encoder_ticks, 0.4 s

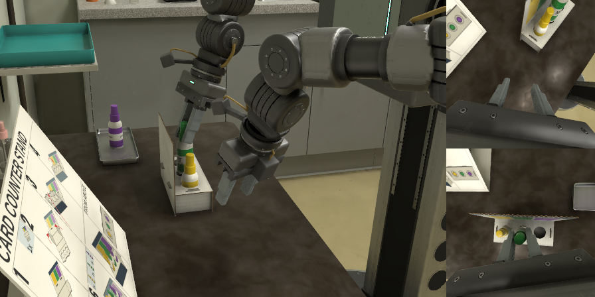R joints 108 2 -113 109 -67 -11 9, 518 -26 882, 37 4 -93, 11 -99 0, 22. L joints 95 45 -103 115 -56 1 -94, 504 190 859, 12 -39 -91, -96 -28 0, 45. Torso joints 656. Camera 860 949 1315, -37 -84 -41, -92 39 2
3277,2076,767,3288,1283,1918,2149,22,3128,2557,881,3351,1409,2060,978,45,656

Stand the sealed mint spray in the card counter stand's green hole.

3238,2071,747,3275,1295,1879,2141,16,3128,2557,881,3351,1409,2060,978,45,656
